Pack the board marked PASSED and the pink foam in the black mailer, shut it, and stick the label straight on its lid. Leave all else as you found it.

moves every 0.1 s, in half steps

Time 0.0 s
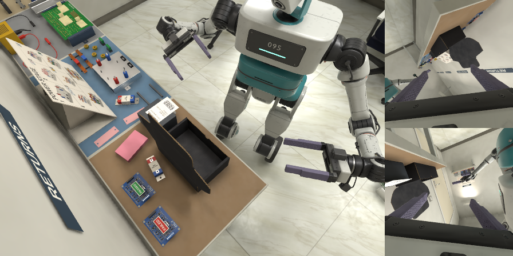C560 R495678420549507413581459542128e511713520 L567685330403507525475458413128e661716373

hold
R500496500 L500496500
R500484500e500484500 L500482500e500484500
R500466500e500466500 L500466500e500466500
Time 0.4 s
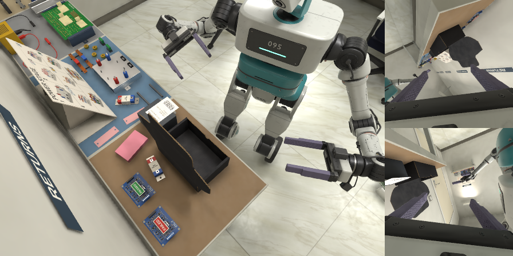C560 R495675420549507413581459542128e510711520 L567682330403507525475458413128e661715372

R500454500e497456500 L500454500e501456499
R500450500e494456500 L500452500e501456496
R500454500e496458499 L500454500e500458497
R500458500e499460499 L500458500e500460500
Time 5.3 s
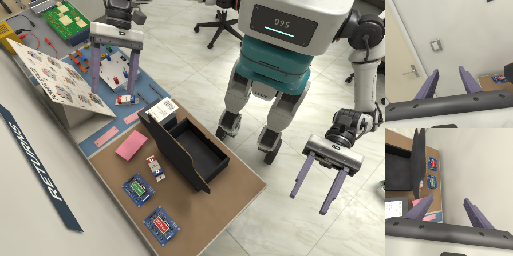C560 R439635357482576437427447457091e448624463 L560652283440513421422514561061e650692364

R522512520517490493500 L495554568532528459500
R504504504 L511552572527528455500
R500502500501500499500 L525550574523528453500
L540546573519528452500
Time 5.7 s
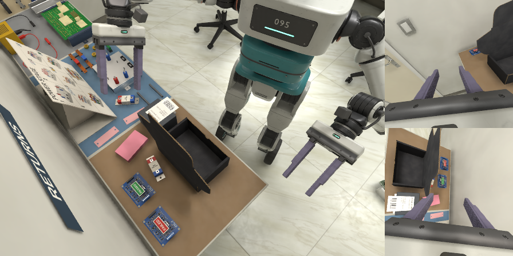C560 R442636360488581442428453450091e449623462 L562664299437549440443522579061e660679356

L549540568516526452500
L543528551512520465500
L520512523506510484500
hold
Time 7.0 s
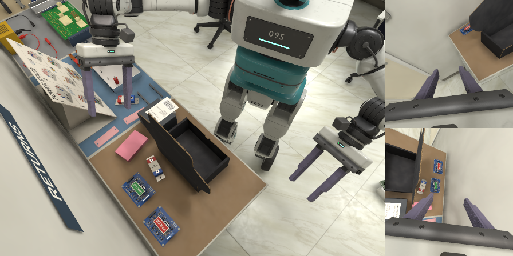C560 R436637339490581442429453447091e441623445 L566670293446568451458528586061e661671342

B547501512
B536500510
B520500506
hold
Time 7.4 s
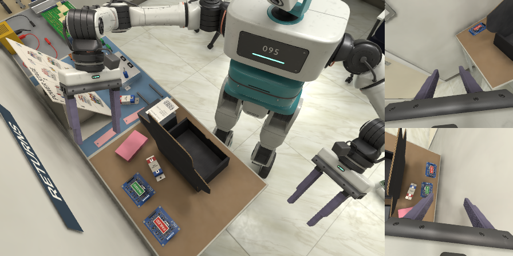C560 R432637323492581442431454445091e433623426 L563670280447569450456527585061e656671330

R501494507499500501500
hold
hold
hold
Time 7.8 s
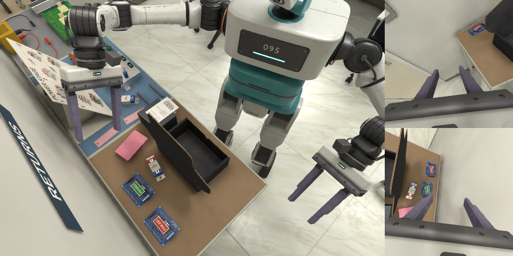C560 R433636324491581442431453445091e434623427 L564670282447568450456528585061e656671330

hold
hold
R501536493504498496500
R504574484509498489500
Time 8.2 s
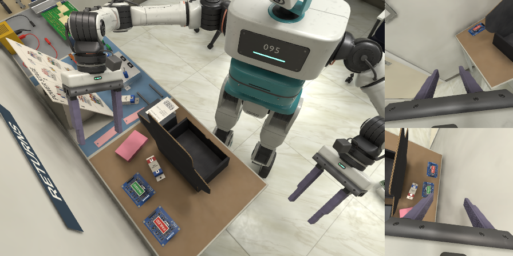C560 R433642323494582443430456444091e433624426 L564670282447568450456528585061e656671330

R509600477513496484500
R513610473516494482500
R517616469517494477500
R517616469517494477500e510530456
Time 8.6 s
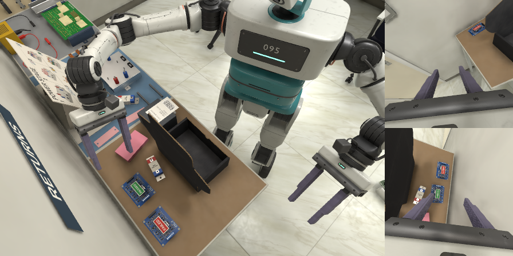C560 R436666317509588454427474436091e434632420 L564670282447568450456528585061e656671330

R518616470517494480500
R520614472516496482500
R518614476516496482500
R514612480514496486500
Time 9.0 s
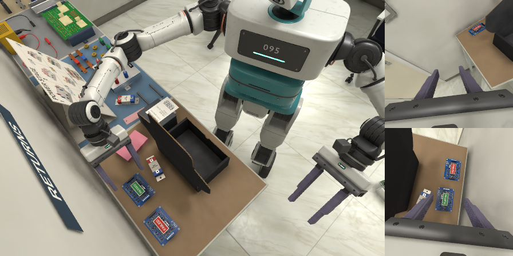C560 R440692311524591466427494431091e438640409 L564670282447568450456528585061e656671330

R511602489510498490500
R506584494507498493500
R501546499
hold
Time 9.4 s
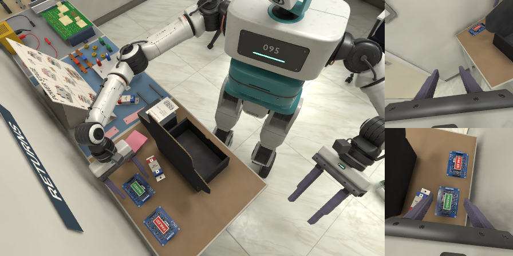C560 R441707310529591471428500430091e443647402 L564670282447568450456528585061e656671330

hold
hold
R500500500
hold
R500514500
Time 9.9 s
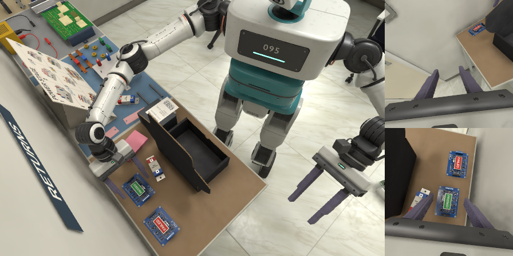C560 R441707310528591471428500430091e443647402 L564670282447568450456528585061e656671330

R500536500e503510500
R500548500e504514499
R500546500e506518500
R500536500e506516500
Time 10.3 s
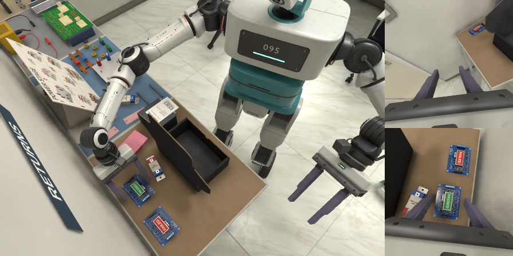C560 R441716310528591471428500430091e444650402 L564670282447568450456528585061e656671330

R500524500e503508497
R500514500
hold
hold
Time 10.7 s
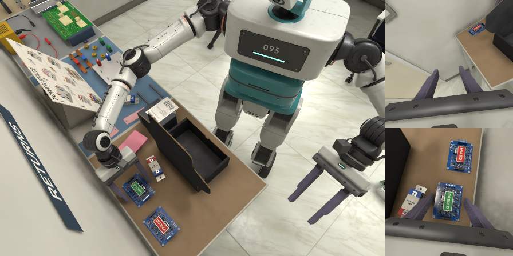C560 R441719310528591471428500430091e444651402 L564670282447568450456528585061e656671330

R500500500500502500481
hold
R500500500500500500500
hold
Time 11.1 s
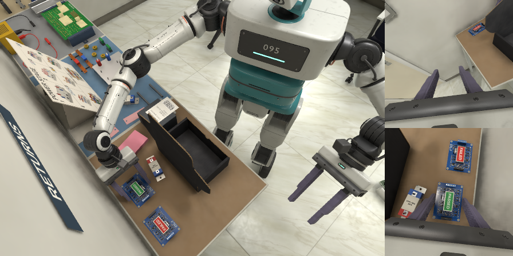C560 R441719310528591470428500431079e444651402 L564670282447568450456528585061e656671330

hold
hold
hold
R500500500500500500490
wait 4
R500460500
R499420504
R486400528
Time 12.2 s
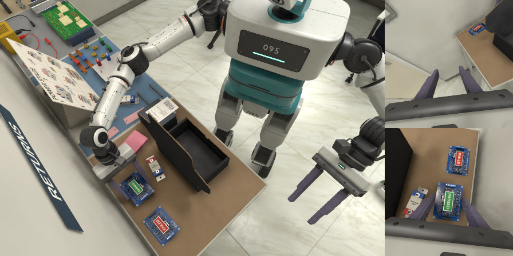C560 R441711311528591470428500431079e442648403 L564670282447568450456528585061e656671330

R472404554
R462422581
R457440599
R459454612e472480602
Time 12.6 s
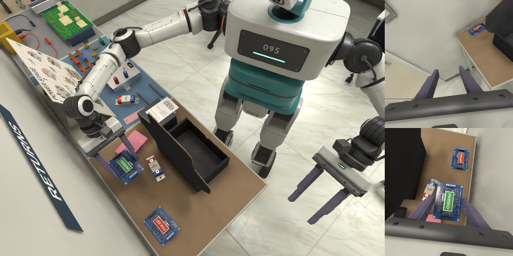C560 R433693327527591470428499431079e435642419 L564670282447568450456528585061e656671330

R463462616501500499500e479478603
R469468619e488482607
R476470620e497484607
R484472623501500499500e505480610
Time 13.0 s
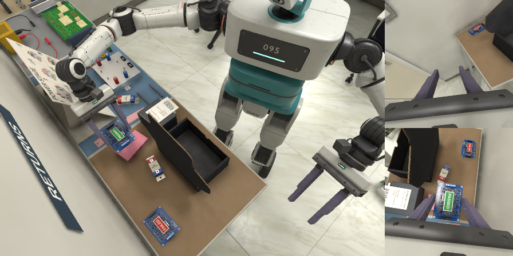C560 R426685353527591470427499431079e432637443 L564670282447568450456528585061e656671330

R493472626e515476612
R505472624
R522474619501500499500
R551478605
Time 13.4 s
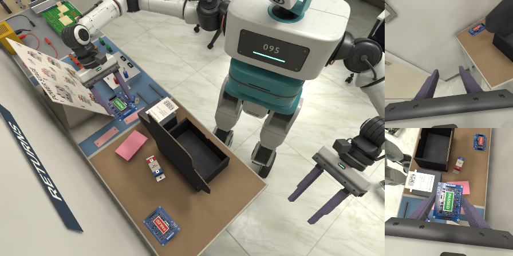C560 R427679380527591470427499432079e438631469 L564670282447568450456528585061e656671330

R580482584501502499500
R605492540
R616502495e514496523
R613512458e486512480
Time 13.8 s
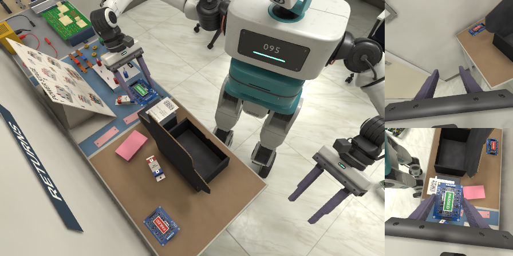C560 R449677390526592470426499433079e446627483 L564670282447568450456528585061e656671330

R606516434500500497500
R599520418
R592524411
R584524405
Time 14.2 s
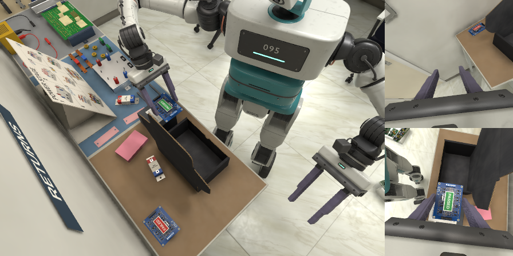C560 R470682373527592471426500433079e436633465 L564670282447568450456528585061e656671330

R578526403
R572530400499502499500e482528371
R565534401e497528373
R553538411e507530391
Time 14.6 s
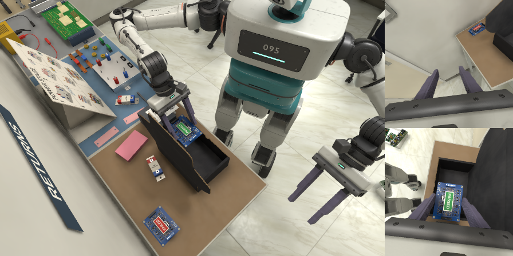C560 R487688352527592471426501433079e432640436 L564670282447568450456528585061e656671330

R538540428e513526417
R518524459
R504508487
hold
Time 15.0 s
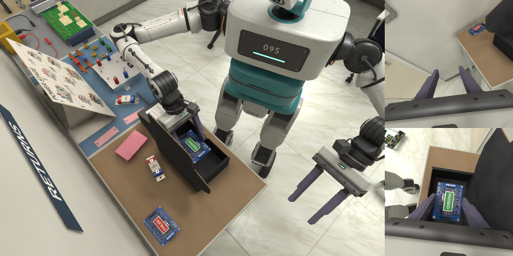C560 R492694342527591470426500433079e434644425 L564670282447568450456528585061e656671330

hold
hold
hold
R499526501
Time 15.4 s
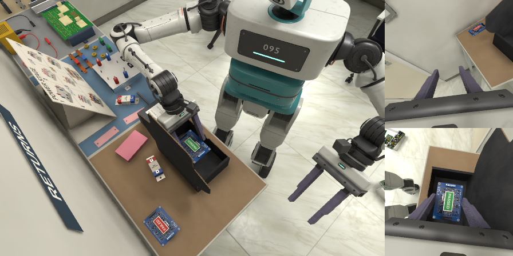C560 R492694342527591470426500433079e434644425 L564670282447568450456528585061e656671330

R500554503
R500572503
R500576503
R500568500
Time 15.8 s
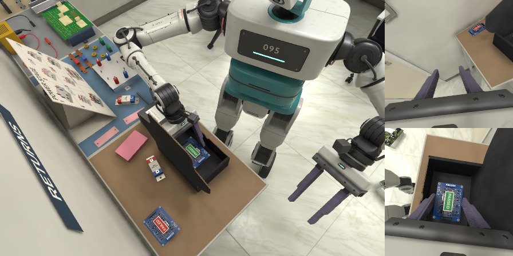C560 R492708342527591470425500433079e435649427 L564670282447568450456528585061e656671330

R500556500
R500538500
R500524500
R500514500
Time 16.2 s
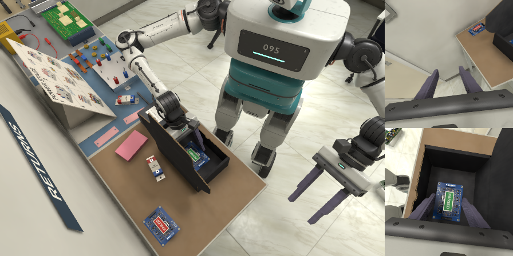C560 R492718342527591470425500433079e436653427 L564670282447568450456528585061e656671330

R500508500499500501513
hold
hold
hold
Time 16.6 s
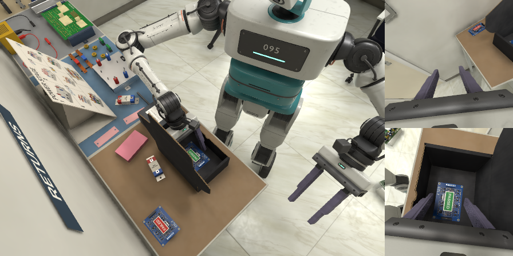C560 R492718342527591469426499433092e436654427 L564670282447568450456528585061e656671330

hold
hold
R500464500
R500424500
R500400500e490456493
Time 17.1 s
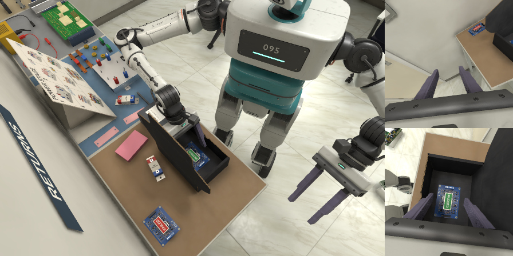C560 R492707342527591469425499433092e435651427 L564670282447568450456528585061e656671330

R497394506501502499500
R483412528504518501500
R463438554506532503500
R442460575506538503500
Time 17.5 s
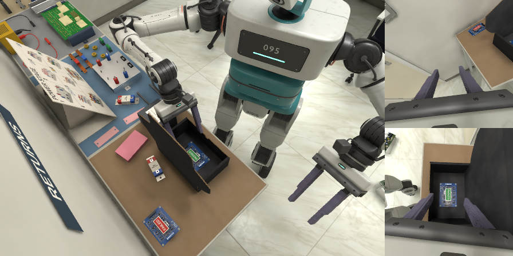C560 R486690350520592467415500447092e433641432 L564670282447568450456528585061e656671330

R426474585507538501491
R418478585507538501500
R412476579507538501500
R408470572507538501500
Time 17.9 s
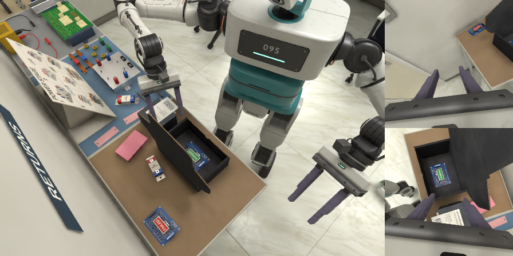C560 R468684368509594467403500474083e434635457 L564670282447568450456528585061e656671330

R405466563507538501500
R398464551507540501500
R392464537510544501500
R391468513510548501500
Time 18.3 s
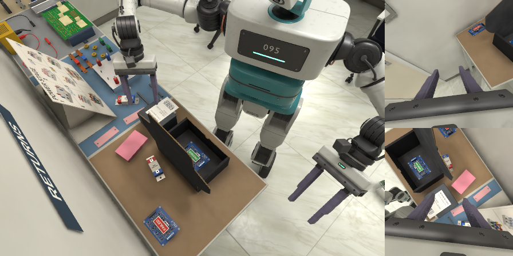C560 R445676378499596471400501506083e438631470 L564670282447568450456528585061e656671330

R394478484508552500500
R411502450508552500500
R434528422508548500500e471518400
R461556409506540500500e478516401
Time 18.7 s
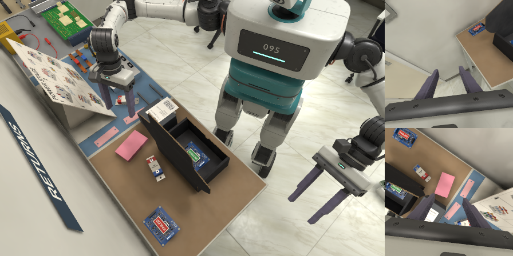C560 R428678367491597479409501542083e434634456 L564670282447568450456528585061e656671330

R482576411504532501500e487522411
R496590425501524501500e496534425
R503600441501518501500e500534443
R504598462500512500500
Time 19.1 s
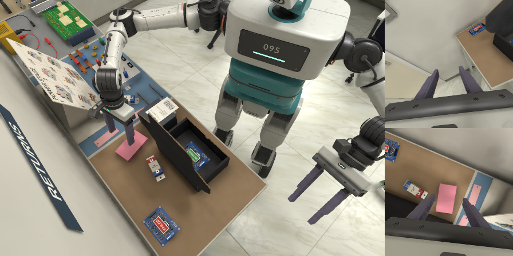C560 R426698353488598484418500558083e432639439 L564670282447568450456528585061e656671330

R503584477
R503550492
R503516497499500501500
hold
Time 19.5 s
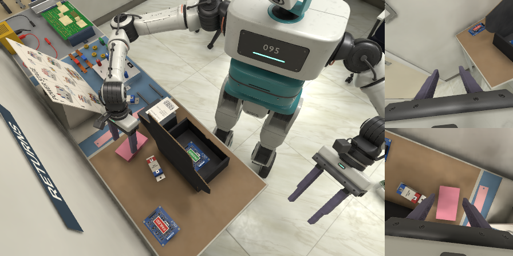C560 R426707351488598483419500559083e433643437 L564670282447568450456528585061e656671330

R501500499
R500504500
R497524497
R496546496
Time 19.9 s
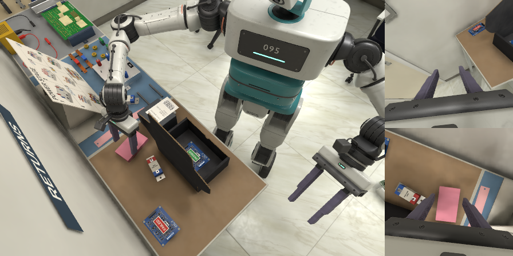C560 R426710350488598483419500559083e433644437 L564670282447568450456528585061e656671330

R499550499
R499542499
R500530500
R500518500
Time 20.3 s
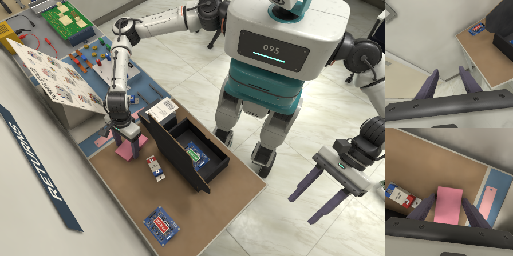C560 R426719350488598483419500559083e433647436 L564670282447568450456528585061e656671330

R500508500
hold
R500500500
R500500500500500500478
hold
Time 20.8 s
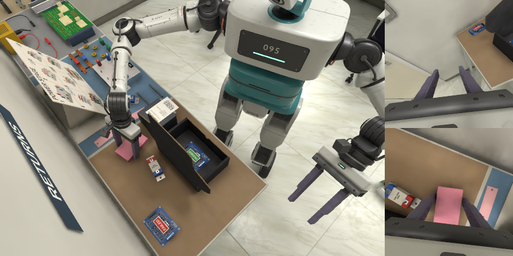C560 R426719350488598483419500559083e433647437 L564670282447568450456528585061e656671330

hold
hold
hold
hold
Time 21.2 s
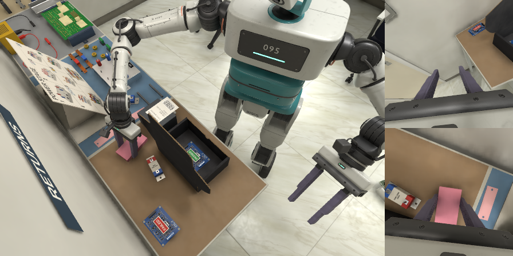C560 R426719350488598483419500559063e433647437 L564670282447568450456528585061e656671330

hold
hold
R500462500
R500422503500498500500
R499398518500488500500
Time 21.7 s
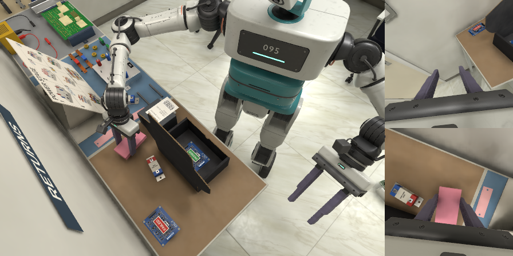C560 R426711350488598483419500558062e433645437 L564670282447568450456528585061e656671330

R497394537500480500500
R500404565500474500497
R507420589501468499505
R522436599501462499500
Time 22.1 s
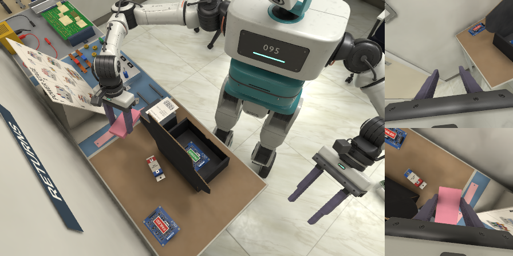C560 R426690364491598480409500541063e433637451 L564670282447568450456528585061e656671330

R539450602501458499500
R565462591501452499508
R590472571501448499490
R610484534503448500500
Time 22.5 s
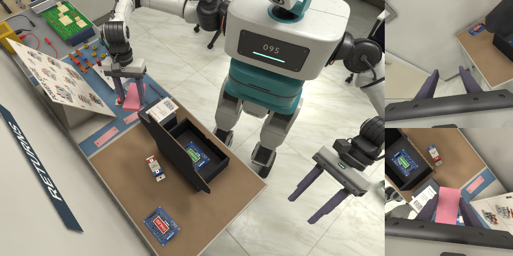C560 R440680383498598478400499507061e439631471 L564670282447568450456528585061e656671330

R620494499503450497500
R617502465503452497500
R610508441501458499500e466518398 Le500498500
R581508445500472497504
